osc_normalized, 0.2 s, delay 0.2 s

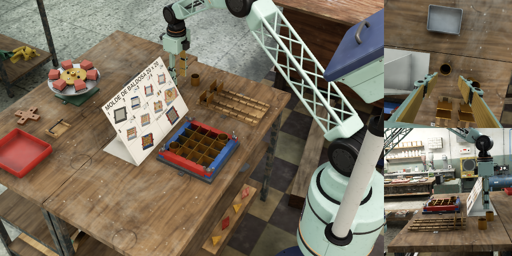R 942 -295 111, -2 1 -100, 0 -100 -1, 70. Base. Camera -54 1171 1403, 39 -62 -68, -85 -53 0

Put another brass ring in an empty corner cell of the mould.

[0.015, 0.010, -0.019, 0.000, 0.000, 0.000, 0.21, 0.000, 0.000, 0.000]
